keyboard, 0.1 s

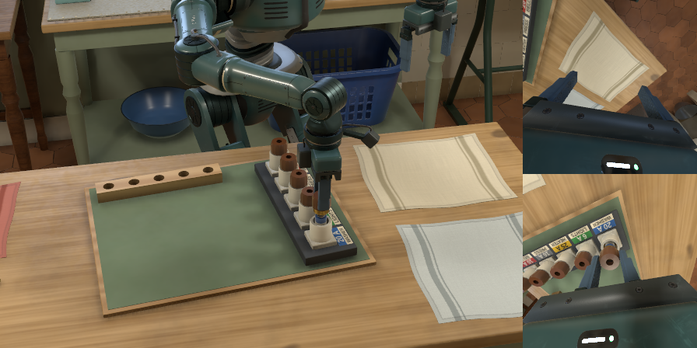R 94 893 1227, 0 100 0, 12 0 -99, 34. L 333 777 1565, 0 100 0, 81 0 59, 110. Base. Camera 1849, -1 56 83, 100 2 0

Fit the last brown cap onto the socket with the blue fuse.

R> x34
